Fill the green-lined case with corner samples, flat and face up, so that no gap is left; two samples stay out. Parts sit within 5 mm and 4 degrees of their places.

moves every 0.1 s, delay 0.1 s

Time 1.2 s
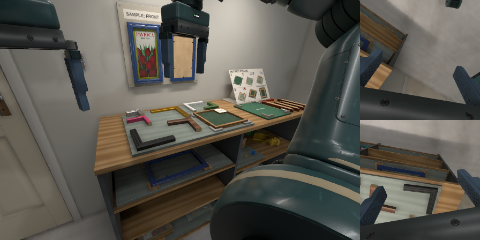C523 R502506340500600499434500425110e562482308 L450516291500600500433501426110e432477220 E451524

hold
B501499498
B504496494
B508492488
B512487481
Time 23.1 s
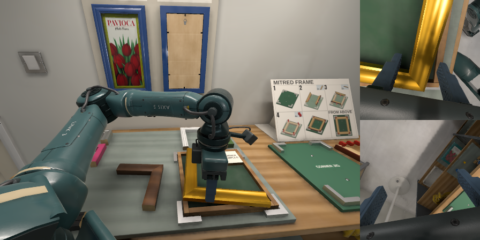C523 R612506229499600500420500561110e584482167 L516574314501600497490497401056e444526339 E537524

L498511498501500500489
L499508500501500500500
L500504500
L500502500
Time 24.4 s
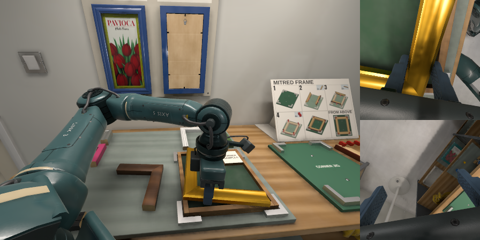C523 R612506229499600500420500561110e584482167 L515578313500600498490498400035e444528340 E537524

L500485500501499500500
L501480500501498500500
L503480499501497500500
L505488498501495500500
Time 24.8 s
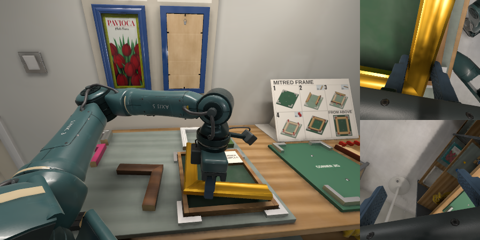C523 R612506229499600500420500561110e584482167 L516571313501600499493499400035e445524339 E537524

L506497497502492500500
L506505497502491499500
L506510497502492498500
L504511498502495497500
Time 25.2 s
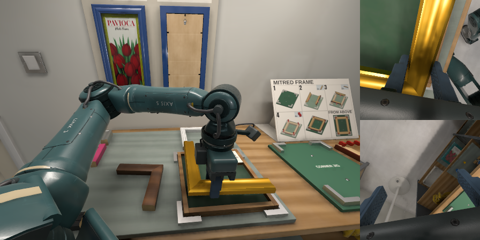C523 R612506229499600500420500561110e584482167 L518572312502600502506502400035e448524339 E537524

L502509499502498498500
L501505500501499499500
hold
L500500500
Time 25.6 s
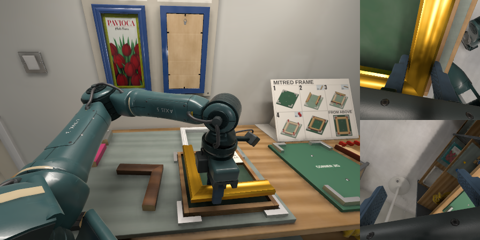C523 R612506229499600500420500561110e584482167 L519575312504600503508503400035e448525339 E537524

hold
L500501500
L498504499
L497508499501499500500
L498508500
L499506500
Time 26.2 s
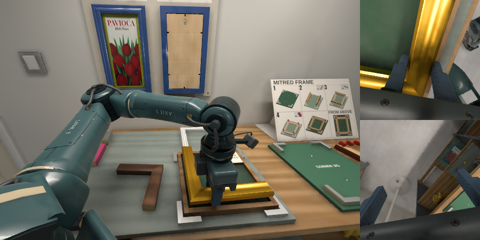C523 R612506229499600500420500561110e584482167 L518577311504600504509504400035e447526340 E537524

L498503498
L497502497
L498502498498500501500
L499503498497500503500
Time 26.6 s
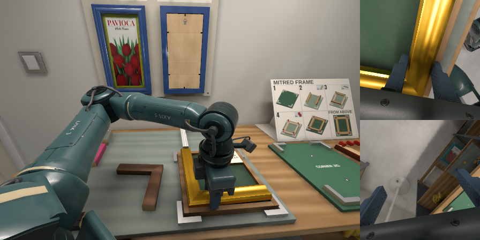C523 R612506229499600500420500561110e584482167 L518579311504600504508504400035e447526340 E537524

L500503499497499503500
L500503500498499502500
L500503500499499501500
hold
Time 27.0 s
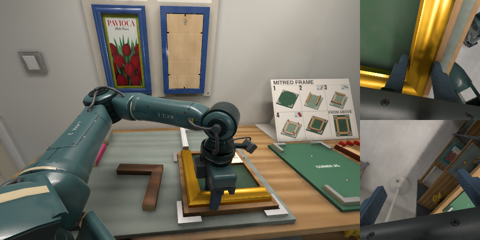C523 R612506229499600500420500561110e584482167 L518579311500600500508500400035e448527340 E537524

hold
L500500500
L500497500
L501494500501499499500
L501492500e499492498
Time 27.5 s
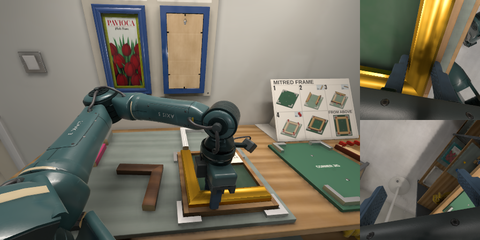C523 R612506229499600500420500561110e584482167 L518578311501600501509501400035e448526340 E537524

L501494501502500498500
L501497502502500498500
L501498501
hold
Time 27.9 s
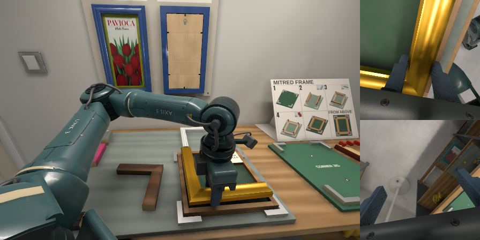C523 R612506229499600500420500561110e584482167 L518576311503600503509502400035e447524339 E537524

hold
L500500500
hold
L500502500501500499500
L500504500
L499505500
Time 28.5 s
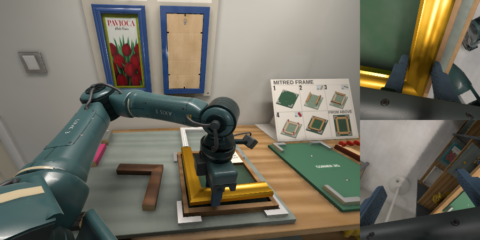C523 R612506229499600500420500561110e584482167 L518577311504600503509503400035e447525339 E537524

L499505500
L498504499
L498502498500501500500
L498502498499501501500
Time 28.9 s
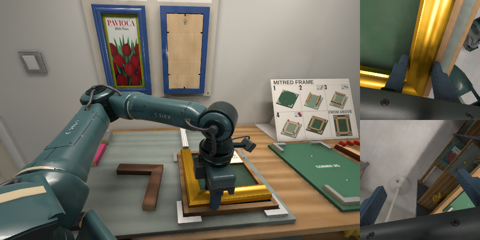C523 R612506229499600500420500561110e584482167 L518579311504600503508503400035e447526340 E537524

L499502499497500502500
L500502499497499503500
L500502500
L500502500499500501500
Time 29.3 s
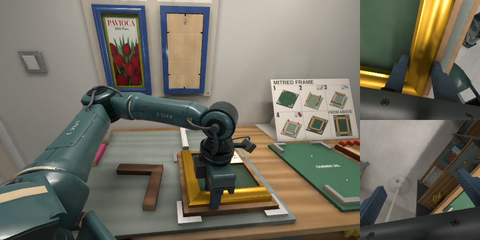C523 R612506229499600500420500561110e584482167 L518579311501600500508500400035e447526340 E537524

hold
hold
L500499500
L500496500
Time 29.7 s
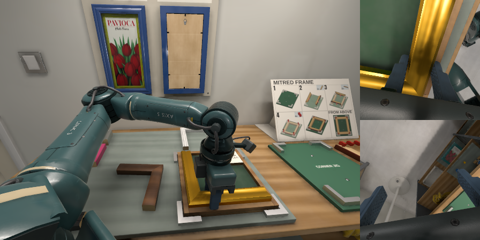C523 R612506229499600500420500561110e584482167 L518579311501600499508499400035e447526340 E537524

L501494501501499499500
L501494501502499498500
L501495501502500498500
L501497501501501498500
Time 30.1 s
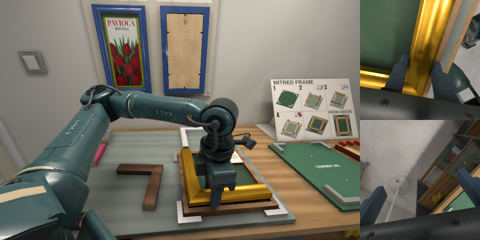C523 R612506229499600500420500561110e584482167 L518577311503600501509501400035e447525340 E537524

hold
hold
hold
L500501500501499500500
L500502500502499500500
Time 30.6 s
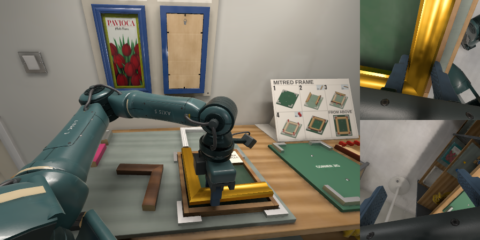C523 R612506229499600500420500561110e584482167 L518577312504600501508501400035e446525340 E537524

L500504500
L500505500
L499504499
L498502497
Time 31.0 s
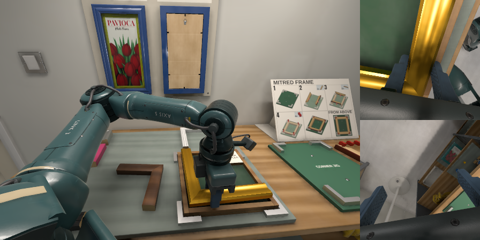C523 R612506229499600500420500561110e584482167 L518579311504600503509502400035e447526340 E537524

L498501498499500501500
L499502499498500503500
L500502500497500503500
L500501500498500502500
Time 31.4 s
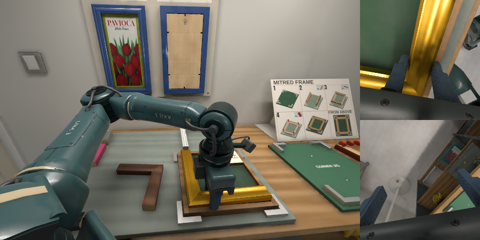C523 R612506229499600500420500561110e584482167 L518579311502600501508501400035e447526340 E537524

hold
hold
L501498500499500500500
L501496500
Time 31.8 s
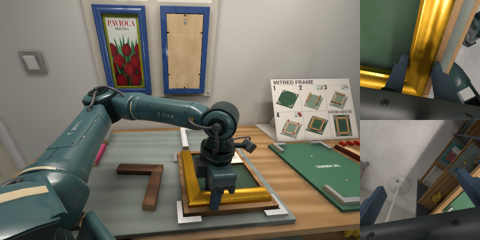C523 R612506229499600500420500561110e584482167 L518579311500600499508499400035e448526340 E537524

L500496500499500499500
L500498499
L498499498
L497500497500500501500
